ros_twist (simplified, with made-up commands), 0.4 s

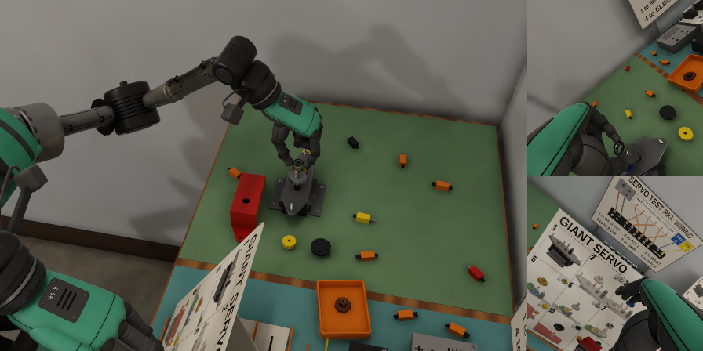R 486 -104 1053, 0 0 -100, 100 0 0, 96, tips 15 -12 123, 21 106 124, 4 106 125, -13 107 122, -28 104 102. L 620 363 922, 5 0 -100, -100 -1 -5, 9, tips 15 -29 124, 16 -62 125, 7 -45 64, -10 -42 58, -21 -42 52. Base. Camera 727 -357 1645, -16 67 -72, 98 22 -1

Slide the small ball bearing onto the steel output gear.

right_twist: {linear: {x: 0.000, y: 0.000, z: 0.000}, angular: {x: 0.00, y: 0.00, z: 0.00}}
right_gripper: {position: 0.096}
right_thumb: {thumb_x: 0.000, thumb_y: 0.000, thumb_z: 0.000}
right_index: {index_x: 0.000, index_y: 0.000, index_z: 0.000}
right_middle: {middle_x: 0.000, middle_y: 0.000, middle_z: 0.000}
right_ring: {ring_x: 0.000, ring_y: 0.000, ring_z: 0.000}
right_little: {little_x: 0.000, little_y: 0.000, little_z: 0.000}
left_twist: {linear: {x: -0.001, y: 0.001, z: -0.017}, angular: {x: 0.00, y: 0.00, z: 0.00}}
left_gripper: {position: 0.000}
left_thumb: {thumb_x: 0.000, thumb_y: 0.000, thumb_z: 0.000}
left_index: {index_x: 0.000, index_y: 0.000, index_z: 0.000}
left_middle: {middle_x: 0.000, middle_y: 0.000, middle_z: 0.000}
left_ring: {ring_x: 0.000, ring_y: 0.000, ring_z: 0.000}
left_little: {little_x: 0.000, little_y: 0.000, little_z: 0.000}
cmd_vel: {linear: {x: 0.000, y: 0.000}, angular: {z: 0.000}}
